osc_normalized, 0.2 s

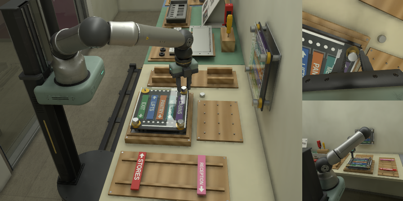R 550 -33 75, 0 0 -100, 90 43 0, 33. Base. Camera 608 -1093 786, -15 79 -59, 99 14 -7

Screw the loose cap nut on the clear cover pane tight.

[0.004, -0.003, 0.003, -0.001, -0.001, 0.668, 0.40, 0.000, 0.000, 0.000]
